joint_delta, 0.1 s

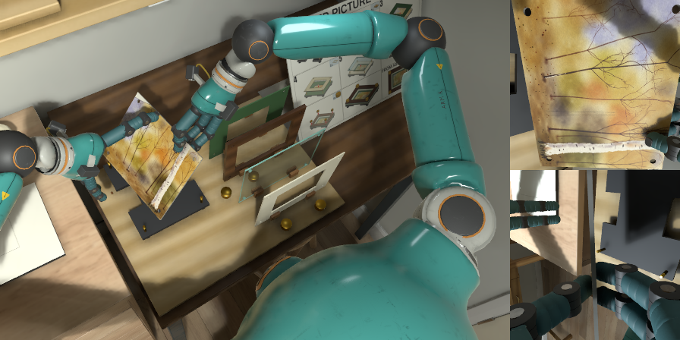R joints 115 60 -74 104 123 -56 145, 467 33 1011, -8 65 -75, 12 -75 -66, 0, tips 0 -8 145, 12 6 146, -12 6 146. L joints 88 79 -51 107 -59 61 -40, 506 125 991, 7 -70 -72, 7 -71 70, 126, tips 0 99 128, 12 -97 132, -12 -99 131. Torso joints 407. Base. Camera 63 218 1728, 36 -34 -87, -54 -83 10

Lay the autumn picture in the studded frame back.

R495507498516496521527500t500525485i500481490m500481490 L500501500501500499500500t500500500i500498500m500500500 B500500500
